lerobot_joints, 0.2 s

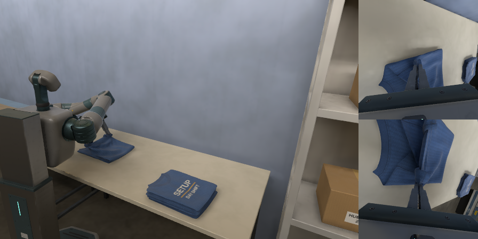R joints 102 -14 -113 90 -66 99 105, 439 52 896, -11 -58 -81, -12 -80 59, 4. L joints 80 28 -81 82 -73 68 -140, 664 12 896, -10 -58 -81, -12 -80 59, 5. Torso joints 653. Base. Camera -930 -1055 1664, 91 26 -32, 29 -96 5
{"right_j1.pos": 102.4, "right_j2.pos": -13.5, "right_j3.pos": -112.9, "right_j4.pos": 89.7, "right_j5.pos": -65.8, "right_j6.pos": 99.2, "right_j7.pos": 105.1, "right_grip.pos": 3, "left_j1.pos": 79.6, "left_j2.pos": 27.6, "left_j3.pos": -81.4, "left_j4.pos": 81.9, "left_j5.pos": -72.6, "left_j6.pos": 68.3, "left_j7.pos": -140.0, "left_grip.pos": 4, "t1.pos": 652.9, "forward.pos": 0.0, "left.pos": 0.0, "turn_left.pos": 0.0}

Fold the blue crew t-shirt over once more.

{"right_j1.pos": 99.3, "right_j2.pos": -16.7, "right_j3.pos": -115.6, "right_j4.pos": 85.6, "right_j5.pos": -67.3, "right_j6.pos": 99.5, "right_j7.pos": 104.0, "right_grip.pos": 2, "left_j1.pos": 75.9, "left_j2.pos": 28.8, "left_j3.pos": -80.7, "left_j4.pos": 80.7, "left_j5.pos": -72.3, "left_j6.pos": 66.3, "left_j7.pos": -144.3, "left_grip.pos": 3, "t1.pos": 652.9, "forward.pos": 0.0, "left.pos": -0.1, "turn_left.pos": 0.0}
